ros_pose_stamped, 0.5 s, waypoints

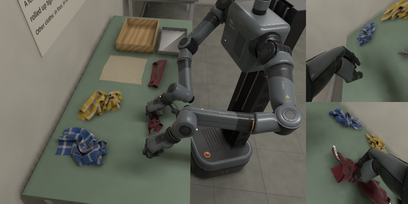R 568 146 25, 0 0 -100, 96 -29 0, 0, tips 16 35 124, 24 52 125, 6 52 125, -13 48 121. L 618 403 128, 1 0 -100, -100 9 -1, 20, tips 17 -28 124, 25 -65 124, 6 -65 125, -13 -40 67. Base. Camera 738 879 963, -15 -66 -73, -98 21 1
right_pose: {position: {x: 0.5682, y: 0.1457, z: 0.0248}, orientation: {x: 0.804, y: 0.595, z: 0.000, w: 0.000}}
right_gripper: {position: 0.0005}
right_thumb: {thumb_x: 0.0164, thumb_y: 0.0349, thumb_z: 0.1238}
right_index: {index_x: 0.0239, index_y: 0.0519, index_z: 0.1254}
right_middle: {middle_x: 0.0056, middle_y: 0.0518, middle_z: 0.1250}
right_ring: {ring_x: -0.0127, ring_y: 0.0482, ring_z: 0.1212}
left_pose: {position: {x: 0.6184, y: 0.4025, z: 0.1279}, orientation: {x: -0.676, y: 0.737, z: -0.002, w: 0.002}}
left_gripper: {position: 0.0205}
left_thumb: {thumb_x: 0.0170, thumb_y: -0.0283, thumb_z: 0.1239}
left_index: {index_x: 0.0252, index_y: -0.0654, index_z: 0.1245}
left_middle: {middle_x: 0.0056, middle_y: -0.0651, middle_z: 0.1248}
left_ring: {ring_x: -0.0131, ring_y: -0.0405, ring_z: 0.0667}
base: {forward: 0.0000, left: 0.0000, turn_left: 0.000}

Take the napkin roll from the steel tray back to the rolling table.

right_pose: {position: {x: 0.5682, y: 0.1449, z: 0.0246}, orientation: {x: 0.803, y: 0.595, z: 0.001, w: 0.000}}
right_gripper: {position: 0.0012}
right_thumb: {thumb_x: 0.0170, thumb_y: 0.0344, thumb_z: 0.1218}
right_index: {index_x: 0.0244, index_y: 0.0586, index_z: 0.1249}
right_middle: {middle_x: 0.0056, middle_y: 0.0608, middle_z: 0.1245}
right_ring: {ring_x: -0.0142, ring_y: 0.0624, ring_z: 0.1227}
left_pose: {position: {x: 0.6185, y: 0.4025, z: 0.1279}, orientation: {x: -0.676, y: 0.737, z: -0.002, w: 0.002}}
left_gripper: {position: 0.0210}
left_thumb: {thumb_x: 0.0169, thumb_y: -0.0282, thumb_z: 0.1235}
left_index: {index_x: 0.0249, index_y: -0.0652, index_z: 0.1253}
left_middle: {middle_x: 0.0056, middle_y: -0.0650, middle_z: 0.1250}
left_ring: {ring_x: -0.0132, ring_y: -0.0403, ring_z: 0.0664}
